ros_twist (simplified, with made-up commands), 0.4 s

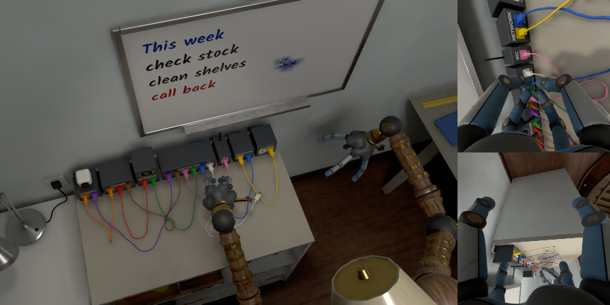R 743 -405 94, 9 50 -86, -59 73 36, 195, tips 0 -110 179, 109 0 179, 0 109 179, -109 0 179. L 767 121 106, 76 -15 -63, -58 -60 -55, 18, tips 0 19 178, 18 0 178, 0 -18 178, -20 0 178. Base. Camera 67 357 1755, 44 -17 -88, -29 -96 4

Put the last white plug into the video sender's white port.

right_twist: {linear: {x: 0.000, y: 0.000, z: 0.000}, angular: {x: 0.00, y: 0.00, z: 0.00}}
right_gripper: {position: 0.195}
right_thumb: {thumb_x: 0.000, thumb_y: 0.000, thumb_z: 0.000}
right_index: {index_x: 0.000, index_y: 0.000, index_z: 0.000}
right_middle: {middle_x: 0.000, middle_y: 0.000, middle_z: 0.000}
right_ring: {ring_x: 0.000, ring_y: 0.000, ring_z: 0.000}
left_twist: {linear: {x: -0.139, y: -0.128, z: -0.016}, angular: {x: -0.01, y: -0.03, z: -0.66}}
left_gripper: {position: 0.007}
left_thumb: {thumb_x: 0.000, thumb_y: -0.002, thumb_z: 0.000}
left_index: {index_x: 0.002, index_y: 0.000, index_z: 0.000}
left_middle: {middle_x: 0.000, middle_y: -0.002, middle_z: 0.000}
left_ring: {ring_x: 0.001, ring_y: 0.000, ring_z: 0.000}
cmd_vel: {linear: {x: 0.000, y: 0.000}, angular: {z: 0.000}}
